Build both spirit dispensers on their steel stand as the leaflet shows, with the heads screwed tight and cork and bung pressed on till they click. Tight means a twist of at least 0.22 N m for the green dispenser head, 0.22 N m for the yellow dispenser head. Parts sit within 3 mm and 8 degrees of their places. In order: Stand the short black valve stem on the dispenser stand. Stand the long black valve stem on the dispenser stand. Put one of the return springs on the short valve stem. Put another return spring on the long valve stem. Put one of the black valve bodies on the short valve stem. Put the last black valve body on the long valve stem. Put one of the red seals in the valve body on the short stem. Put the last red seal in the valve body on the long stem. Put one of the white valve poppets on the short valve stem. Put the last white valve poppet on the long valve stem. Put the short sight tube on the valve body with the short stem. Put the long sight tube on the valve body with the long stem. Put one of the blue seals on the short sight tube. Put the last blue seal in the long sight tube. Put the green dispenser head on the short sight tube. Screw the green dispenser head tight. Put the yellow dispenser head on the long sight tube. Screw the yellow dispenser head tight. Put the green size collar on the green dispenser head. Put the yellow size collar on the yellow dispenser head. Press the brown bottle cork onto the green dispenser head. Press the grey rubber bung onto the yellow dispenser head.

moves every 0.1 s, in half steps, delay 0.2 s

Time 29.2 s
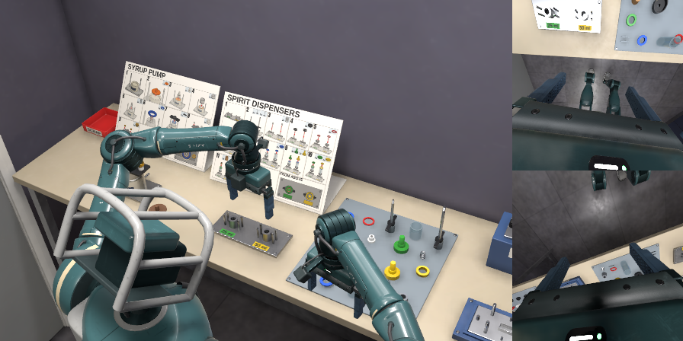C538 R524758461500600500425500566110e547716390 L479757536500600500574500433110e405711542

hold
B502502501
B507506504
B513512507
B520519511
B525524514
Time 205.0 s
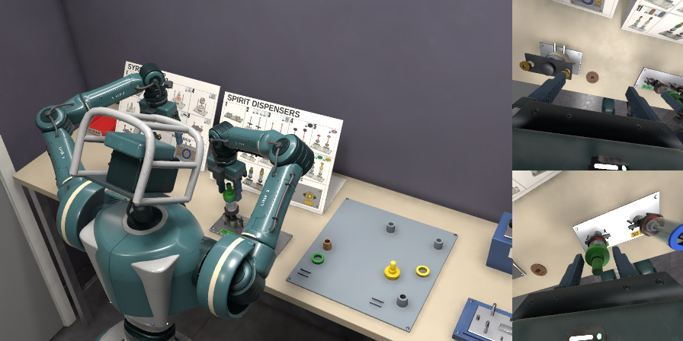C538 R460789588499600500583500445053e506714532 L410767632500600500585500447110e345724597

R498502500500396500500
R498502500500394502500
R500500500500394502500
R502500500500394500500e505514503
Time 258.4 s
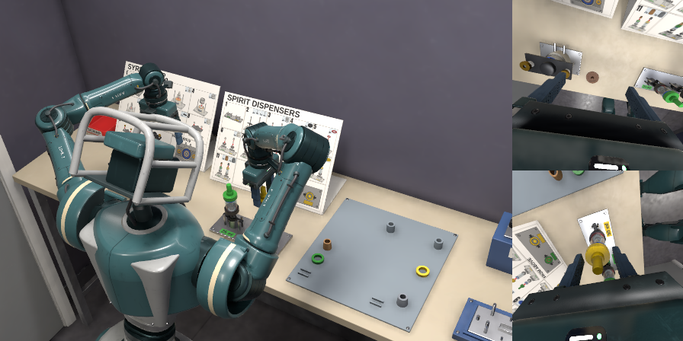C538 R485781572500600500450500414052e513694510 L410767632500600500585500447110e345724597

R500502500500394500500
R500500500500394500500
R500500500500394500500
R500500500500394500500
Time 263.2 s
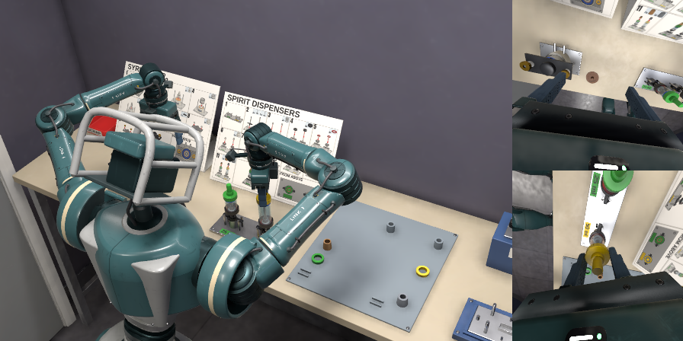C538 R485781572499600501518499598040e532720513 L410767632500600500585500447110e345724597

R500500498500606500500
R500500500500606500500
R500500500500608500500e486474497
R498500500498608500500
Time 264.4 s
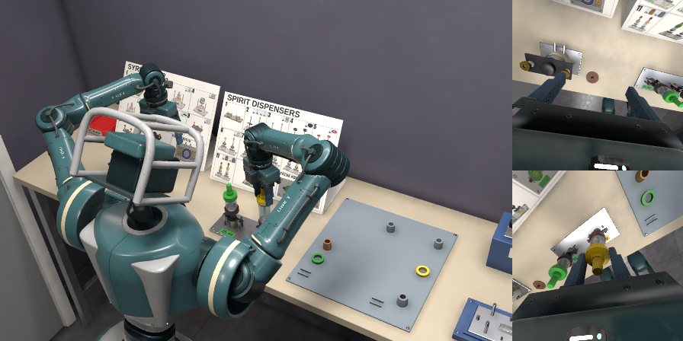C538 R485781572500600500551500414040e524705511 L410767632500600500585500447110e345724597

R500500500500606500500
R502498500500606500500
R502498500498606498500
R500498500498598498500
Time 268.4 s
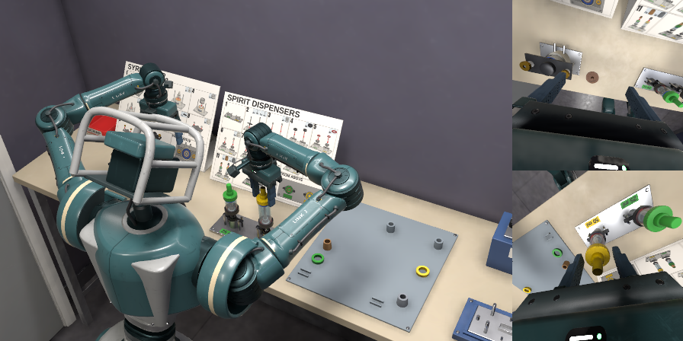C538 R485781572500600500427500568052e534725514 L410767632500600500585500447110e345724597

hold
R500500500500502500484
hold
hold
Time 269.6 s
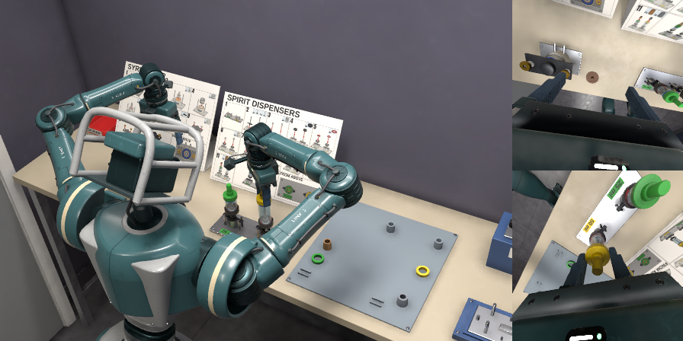C538 R485781572500600500474500597041e533723514 L410767632500600500585500447110e345724597

R500502500500602500500
R500500500500600500500e491478496
R500500500500600500500
R500500500500602500500
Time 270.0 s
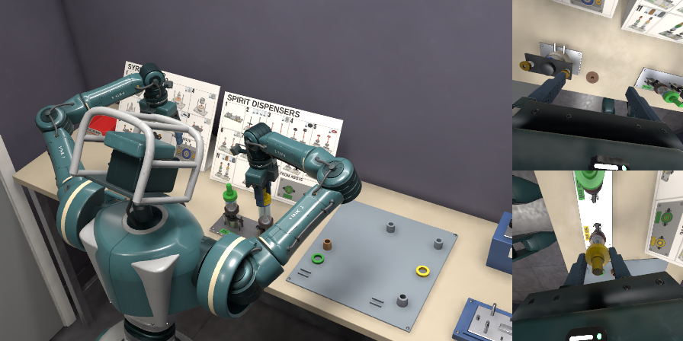C538 R485781572500600500549500587041e532719513 L410767632500600500585500447110e345724597

R500500500500602500500
R500500500500600500500e486474497
R500500500500600498500
R500500500500602498500
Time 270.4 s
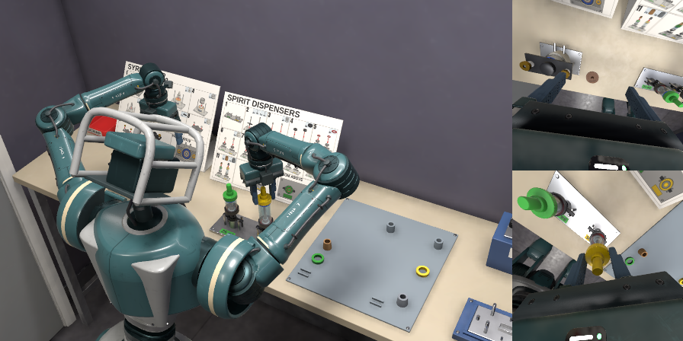C538 R485781572499600500596501529041e530714512 L410767632500600500585500447110e345724597

R500500500500602500500
R502500500500598500500
R500500500500578500500e484476499
R500500500500554500500
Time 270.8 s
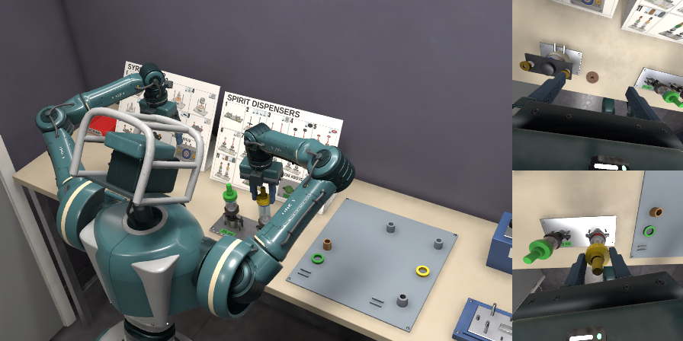C538 R485781572500600500590501456041e527709512 L410767632500600500585500447110e345724597

R500500500500534500500
R500500500498520500500
R500500500500512500500
R502500500500506500500
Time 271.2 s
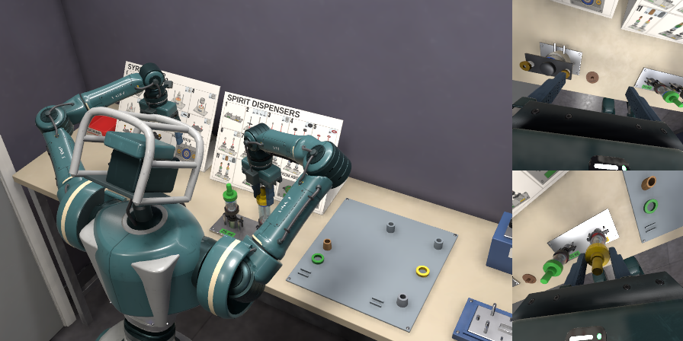C538 R485782572500600500569500428041e525706511 L410767632500600500585500447110e345724597

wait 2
R500500500500502500490
hold
R500500500500504500500
R500500500500514500500
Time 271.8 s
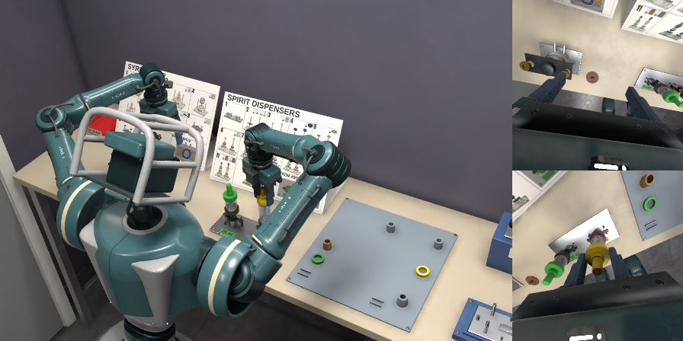C538 R485782572499600500567500426040e525705511 L410767632500600500585500447110e345724597

R500500500500526500500
R500500500500536500500
R500500500500542500500
R500500500500534500500
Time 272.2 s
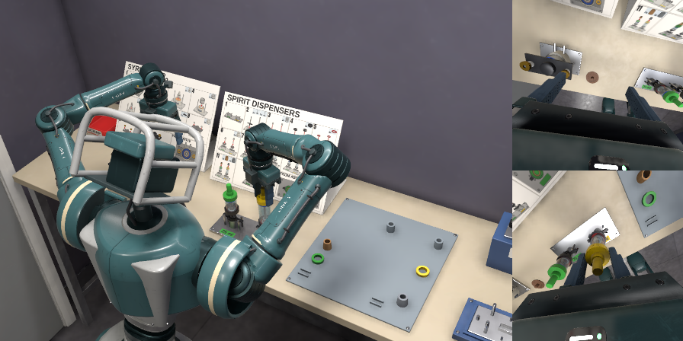C538 R485782572499600500558501419041e524705511 L410767632500600500585500447110e345724597

R500500500500522500500
hold
hold
R500500500500512500500
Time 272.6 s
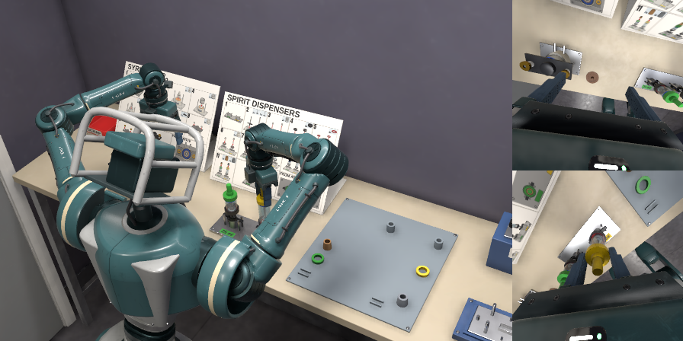C538 R485782572499600500541501409040e523703511 L410767632500600500585500447110e345724597

R500500500500526500500
R500500500500534500500
R500500500500538500500
R500500500498534500500
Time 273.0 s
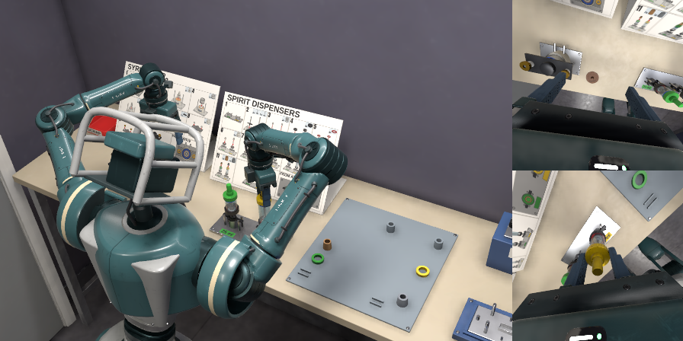C538 R485782572499600500530500405040e523703511 L410767632500600500585500447110e345724597

R500500500498524500500
R500500500500514500500
hold
R502500500
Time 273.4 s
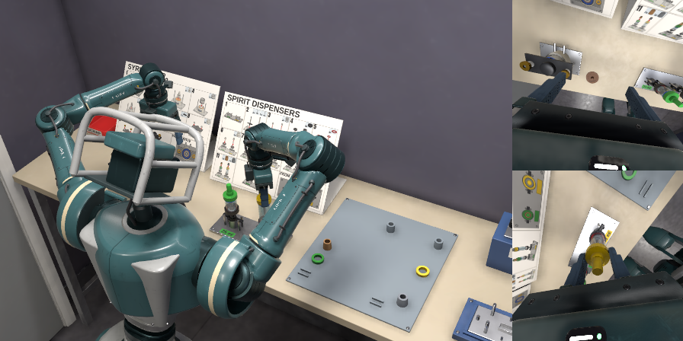C538 R485782572499600500513500401040e521701511 L410767632500600500585500447110e345724597

hold
hold
hold
R500500500500506498514
hold
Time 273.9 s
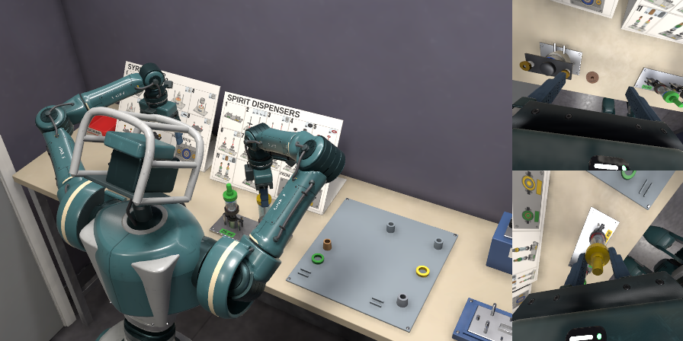C538 R485782572499600500513500401040e521701511 L410767632500600500585500447110e345724597

R500500500
hold
hold
hold
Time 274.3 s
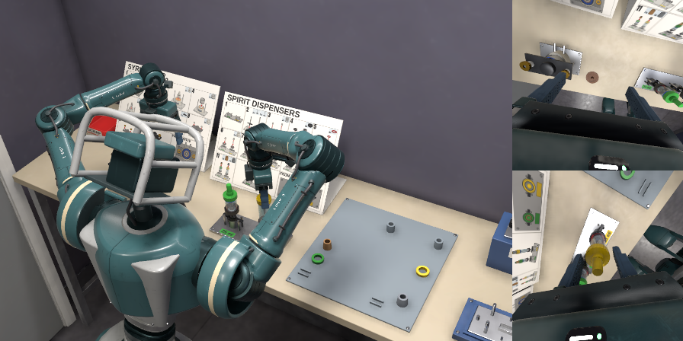C538 R485782572500600500510500401054e521701511 L410767632500600500585500447110e345724597

R500484500
R500468500
R502452500
R504446501
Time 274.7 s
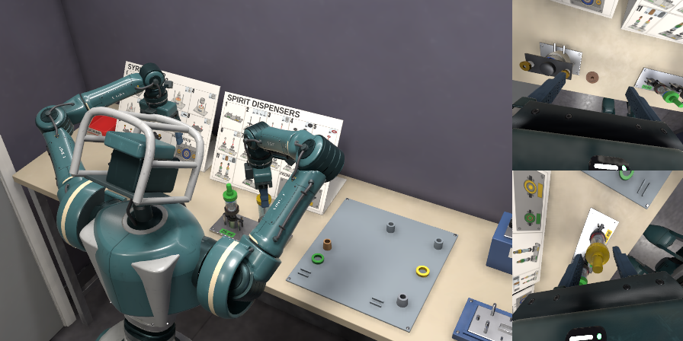C538 R485779572500600500510500400054e521700511 L410767632500600500585500447110e345724597

R510464502500494498500
R516490503501486496500
R525510507501478494500
R535522509502472492500
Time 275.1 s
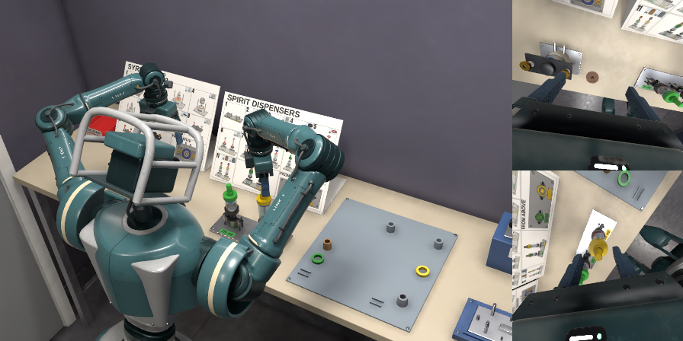C538 R486771572501600501513501401054e521698508 L410767632500600500585500447110e345724597

R540528504502468490500
R539528498502466488500e512506492
R536526491506466491500
R535524487508468491500
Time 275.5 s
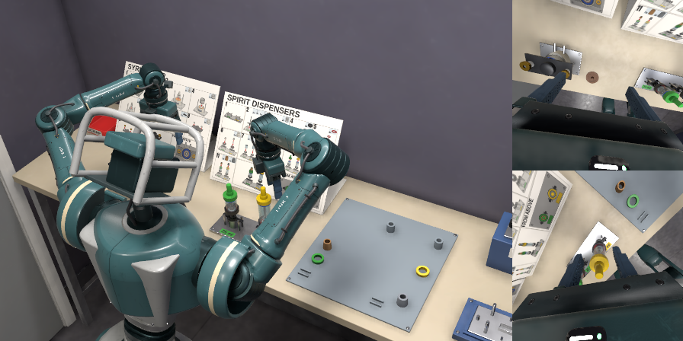C538 R494775574507600503535500406054e523700508 L410767632500600500585500447110e345724597

R536526483507468493500
R536526481507466493500
R535526478507466493500
R533526478510468492500
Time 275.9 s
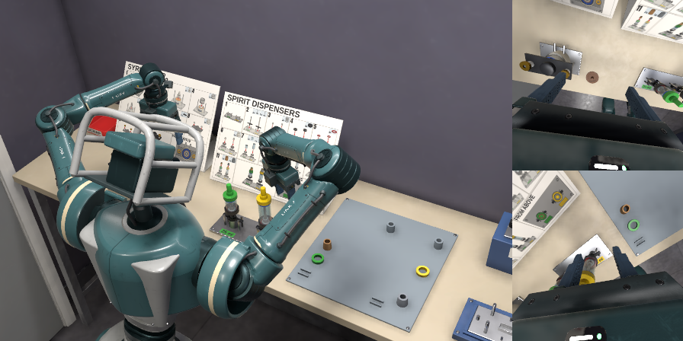C538 R502781571511599511557502418054e528702503 L410767632500600500585500447110e345724597

R531526478510468492500e534524460
R531526478507466493500e541538459
R531528478507466493500e543548458
R529528479507468493500e542550455
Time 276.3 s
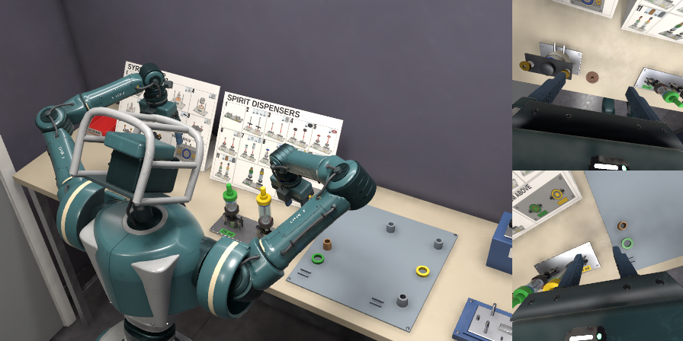C538 R509787566514597521576503435054e536706494 L410767632500600500585500447110e345724597

R527530479507468493500e533544456
R523530478508466491500e527542454
R519532477509466494500e526548450
R518532479509468496500e525548448
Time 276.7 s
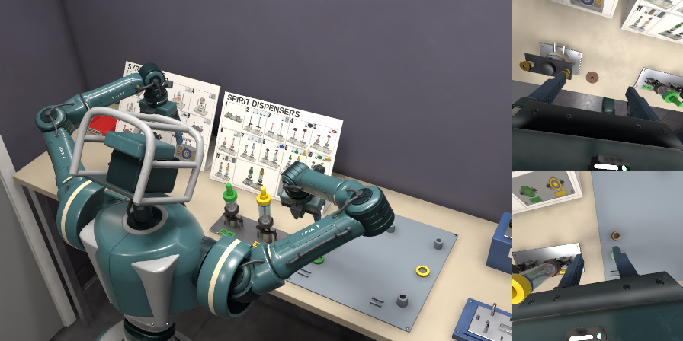C538 R516793561512595529590502457054e544716484 L410767632500600500585500447110e345724597

R516534479509468496500e521550447
R511534478511468498500e518554440
R509536477510468500500
R507536477510466500500
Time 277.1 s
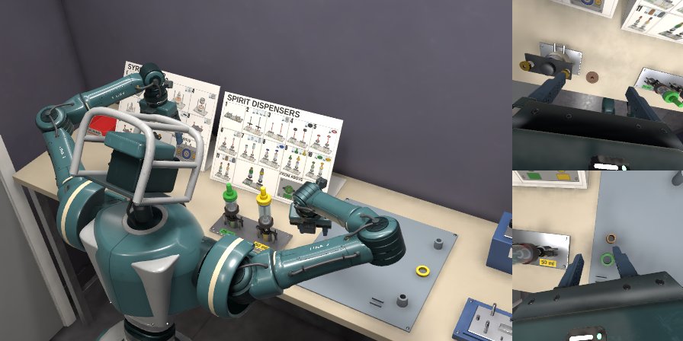C538 R520800556507592539598500481054e549727473 L410767632500600500585500447110e345724597

R504538478510466500500e503546445
R502538478510468500500
R502530482510476500500
R500520488506482499500
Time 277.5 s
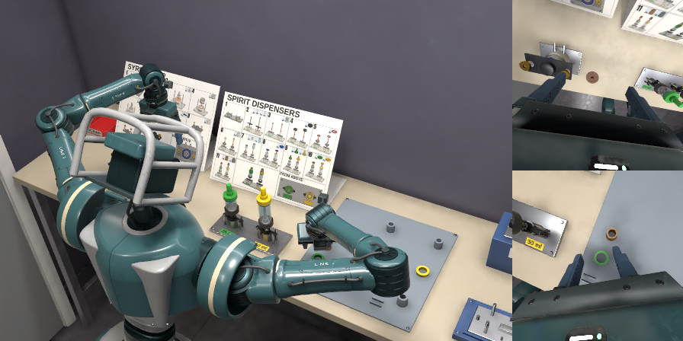C538 R521809551497589546600500506054e551737461 L410767632500600500585500447110e345724597

R501510494
R500504498
hold
hold
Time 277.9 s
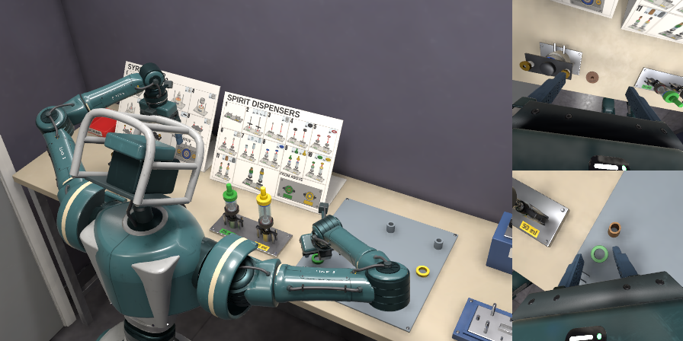C538 R521812549492587549598499517054e551741455 L410767632500600500585500447110e346724597

R501506506
R500512512
R500518512500498500500
R500522508
R499524504
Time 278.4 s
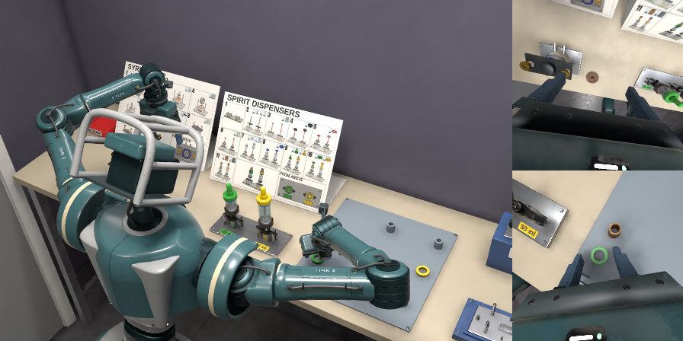C538 R521814550492587549598500517054e551741457 L410767632500600500585500447110e346724597

R500518500
R500510500
hold
hold
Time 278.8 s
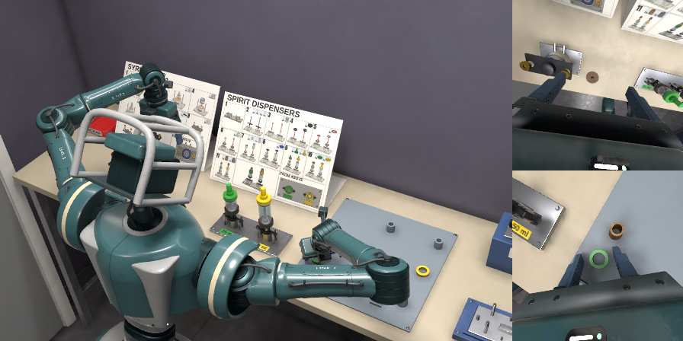C538 R521818551491587549598500518054e551742459 L410767632500600500585500447110e346724597

hold
R500500500500500502478
hold
hold
hold
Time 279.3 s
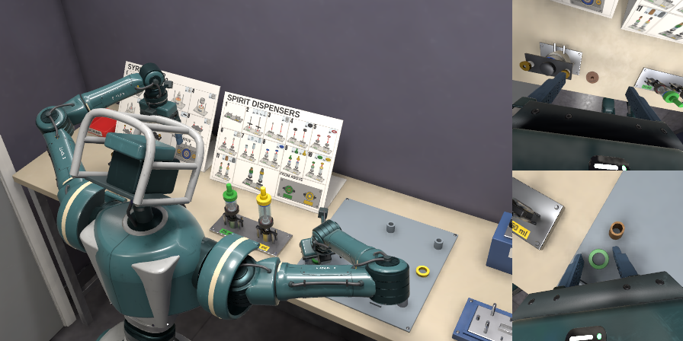C538 R521819552491587549598500518054e551743460 L410767632500600500585500447110e346724597

hold
hold
R500492500500500498496
R500476500
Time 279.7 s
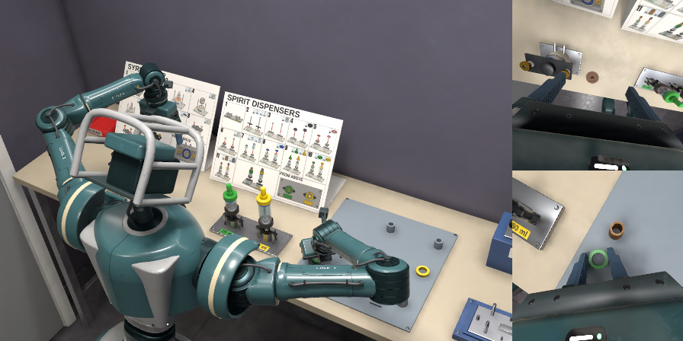C538 R521819552491587549598500518035e551743459 L410767632500600500585500447110e346724597

R494456501500502500500
R481438502500504502500
R466424506500506500500
R456416506500510500500
